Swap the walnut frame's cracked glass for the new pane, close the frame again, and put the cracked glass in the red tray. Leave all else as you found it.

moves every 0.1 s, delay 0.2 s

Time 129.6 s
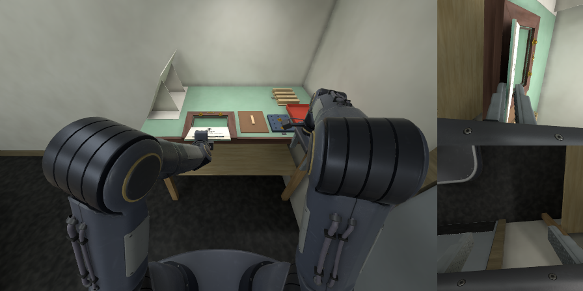C546 R573615347500600500500500600101e540534280 L483622381500549587500413549011e467536279 E500546

hold
hold
L500499499501500500489
hold
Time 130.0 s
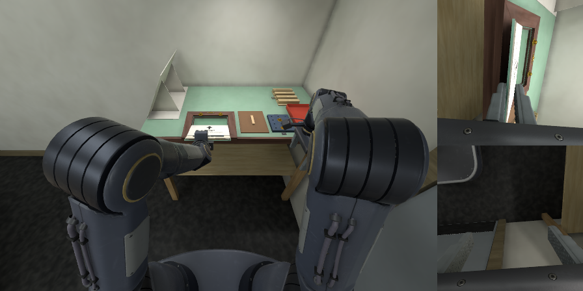C546 R573615347500600500500500600101e540534280 L483622381500549587500413549011e467536279 E500546

L500499499500500500500
hold
hold
hold
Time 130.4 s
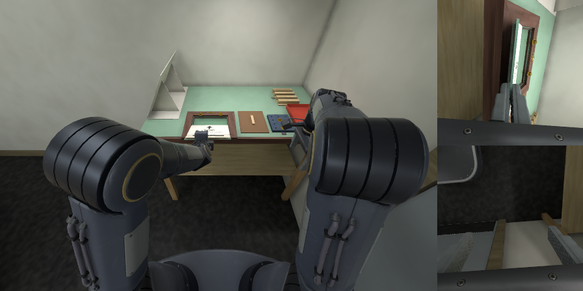C546 R573615347500600500500500600101e540534280 L483622381500549587500413549002e467536279 E500546

hold
hold
hold
hold
L499498500
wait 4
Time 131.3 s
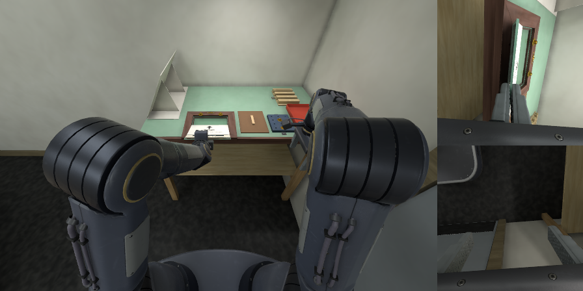C546 R573615347500600500500500600101e540534280 L483622381500549587500413549002e467536278 E500546

hold
L500501502503500500500
L500504505505500500500
L500505510505500500500
L500504515504500500500
L500503520503500500500
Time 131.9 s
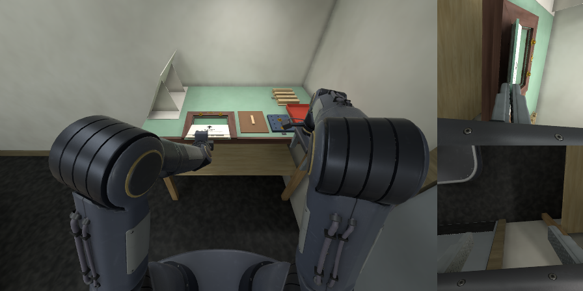C546 R573615347500600500500500600101e540534280 L483623382500547588500412547002e467536281 E500546

L500504523
L500502525
L499501526
L499500527
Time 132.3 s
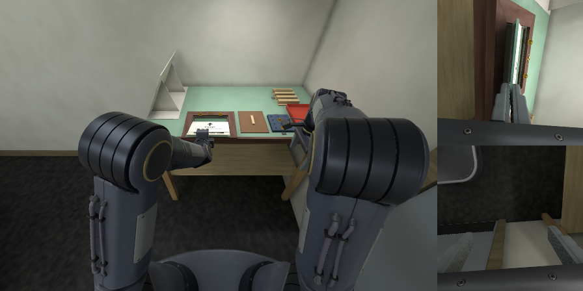C546 R573615347500600500500500600101e540534280 L483625390500544590500410544002e468540288 E500546

L500500526
L500499525
L499498523
L500498518
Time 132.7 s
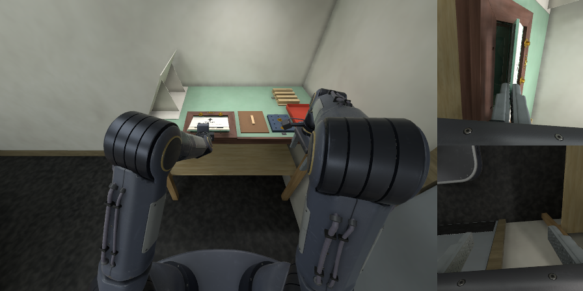C546 R573615347500600500500500600101e540534280 L483626402500544590500410544002e470544295 E500546

L500498513
L500498509
L499498508
L499498507
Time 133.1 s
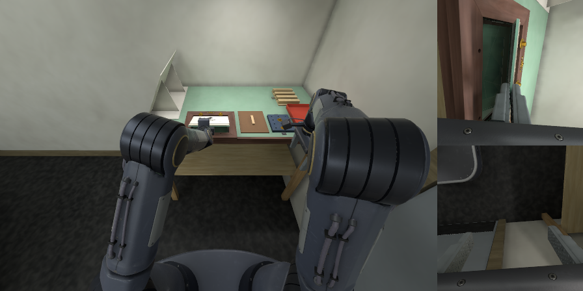C546 R573615347500600500500500600101e540534279 L483626410500544590500410544002e472548299 E500546

L500498507e503505504
L500498504e503504503
L500499502e501502502
L500498497e499499500
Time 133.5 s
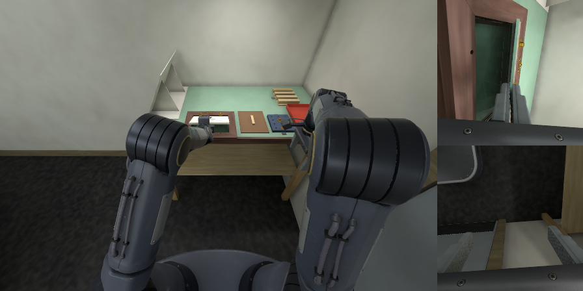C546 R573615347500600500500500600101e540534279 L483626413500544590500410544002e473550301 E500546

L500498492e497497497
L500498485e496494493
L499498480e496491490
L500497475499500500500e497488486
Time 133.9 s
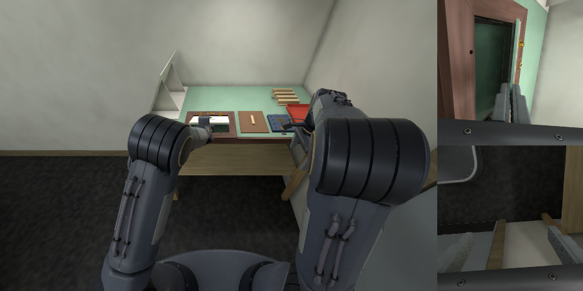C546 R573615347500600500500500600101e540534279 L483626413500544590500410544002e473549301 E500546

L500496471498500500500e497487483
L499496470498500500500e497487481
L499495469498500500500e497487480
L499495470498500500500e498488479
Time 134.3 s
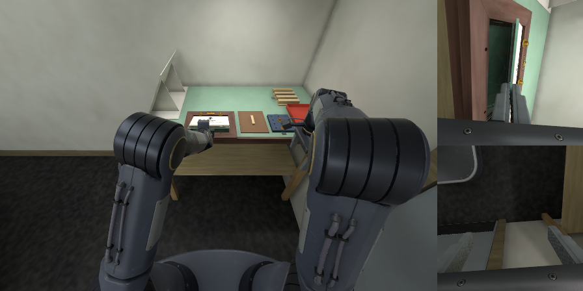C546 R573615347500600500500500600101e540534280 L483626403500546589500411546002e471545295 E500546

L500496470498500500500e498489479
L500495472e497490480
L500492475e497490480
L499491479500500500500
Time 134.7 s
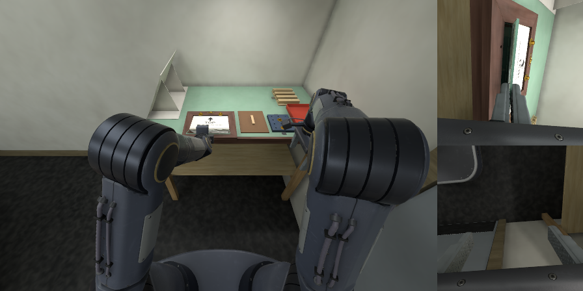C546 R573615347500600500500500600101e540534280 L483624391500549587500413549002e470540286 E500546

L500490481
L500489482
L500489483
L499493489
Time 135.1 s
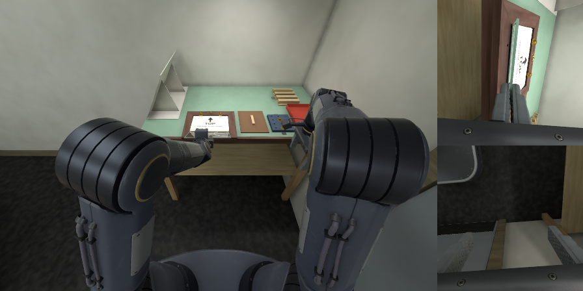C546 R573615347500600500500500600101e540534280 L483621382500550587501413550002e469536278 E500546

hold
L500499499
hold
L500500498502500500500
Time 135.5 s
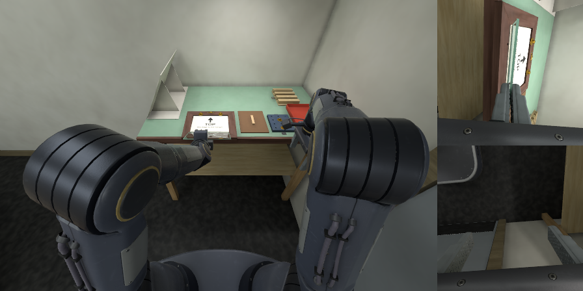C546 R573615347500600500500500600101e540534280 L483619378500550587501413550002e468534273 E500546

L499509494508500500500
L500518489514499500500
L502521488516500499500
L503520489514501499500
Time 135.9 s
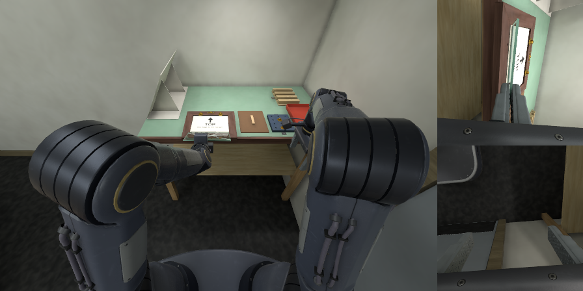C546 R573615347500600500500500600101e540534280 L483621377500544590501410544002e467534276 E500546

L501517493511501499500
L500513496509500500500
L500510500507500500500
L499508502506500500500
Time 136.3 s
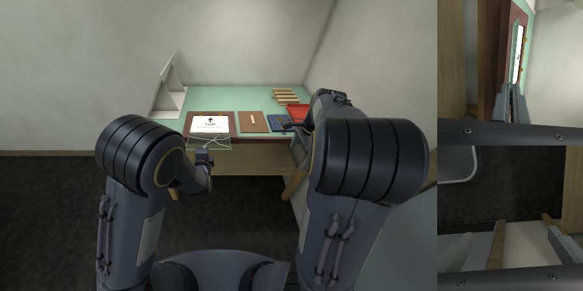C546 R573615347500600500500500600101e540534280 L484630373501527596500404527002e472541287 E500546

L499505505
L499502507
L499500508
L499499507
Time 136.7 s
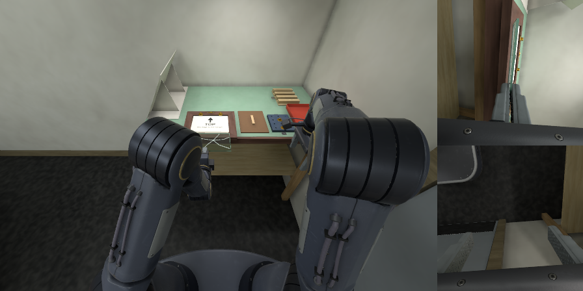C546 R573615347500600500500500600101e539534280 L483633375501520598500402520002e478546293 E500546

L499499505
L499499504e503501500
L500498503499500500500e502500498
L500496501
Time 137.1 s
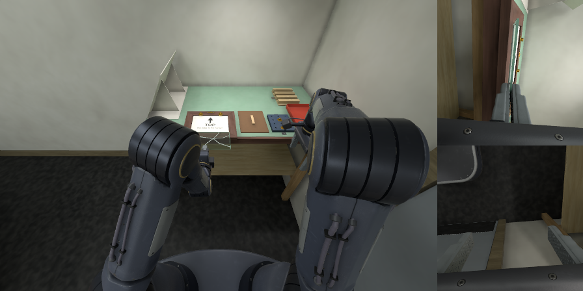C546 R573615347500600500500500600101e540534280 L483633378500520598500402520002e477547294 E500546

L499492499497499500500
L499487499495499500500
L500481500491500500500
L499476501486500500500
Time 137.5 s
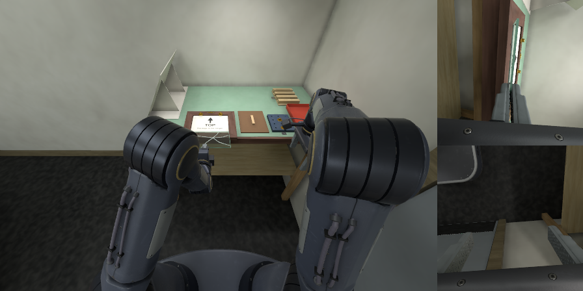C546 R573615347500600500500500600101e540534280 L483631378500524597500403524002e477545292 E500546

L499473500483500500500
L500472499483500499500
L502481499490501499500
L502490499
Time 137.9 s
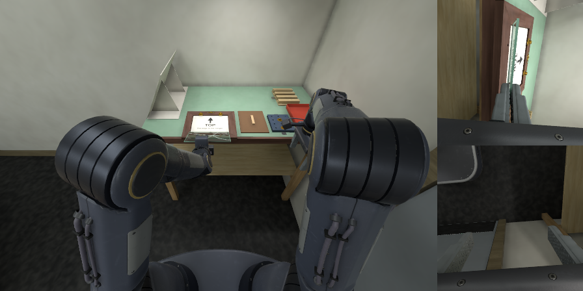C546 R573615347500600500500500600101e540534280 L483622379499544590500410544002e468536280 E500546

L499499499500500500500
hold
hold
R500499499500500500460 L500486494
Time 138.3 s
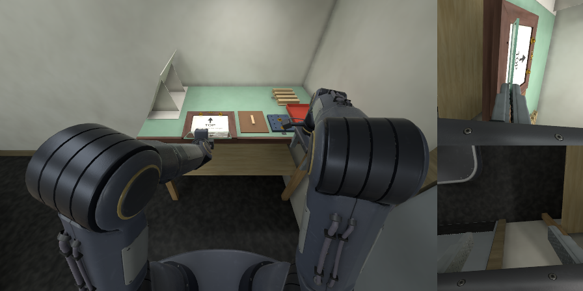C546 R573615347500600500500500600101e540534280 L483619379500550586500414550002e468534274 E500546

R500499499500500500460 L500474489500501499500e504494473
R500499498500500500460 L501472485498504497500e496492469
L500479485496507495500e488493476
R499499499500500500460 L498486484493510493500e480494481
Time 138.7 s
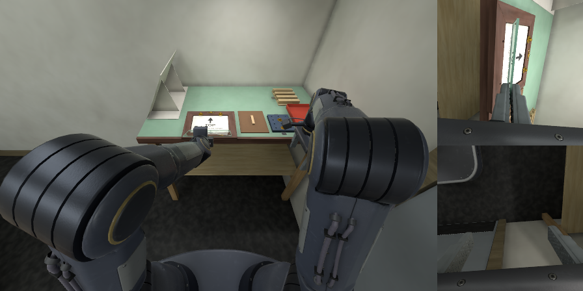C546 R573615347500600500500500600100e540534280 L483613376502551586500414551002e469533268 E500546

R499499500500500500460 L498490482491513492500e478494484
R499499499500500500467 L497491479490514492500e478495485
L496489476490514492500e477496485
L494488473489514492500
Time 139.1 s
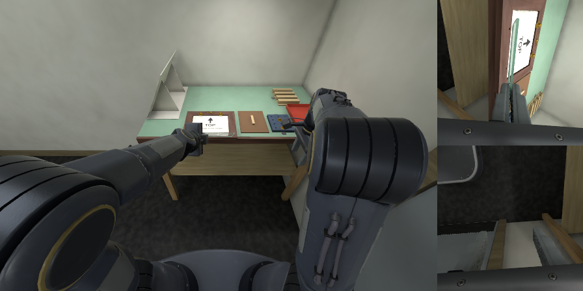C546 R573615347500600500500500600058e540534280 L483608369521560578501421561002e463530259 E500546

L493486471489514492500
L490484469489515493500
L488484467490515493500
L484482465490516494500
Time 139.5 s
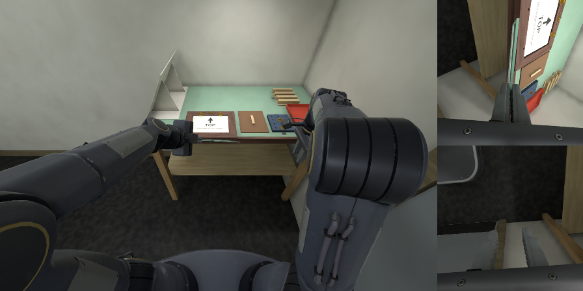C546 R573615347500600500500500600032e540534280 L481603359542567561506431572002e453529253 E500546

L481482465491516496500e472502489
L473482466491516499500e486502490
L465483469492514501500
L456486474493509505500
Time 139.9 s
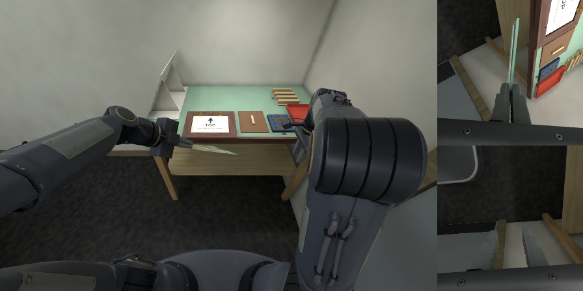C546 R573615347500600500500500600032e540535280 L474596345558571539519441578002e439529248 E500546

L448490479493505509500
R500500499501502500500 L443494483493500512500e504499502
R498500499501503500500 L439497487492496514500
R496502498500507500500 L439498489492493515500
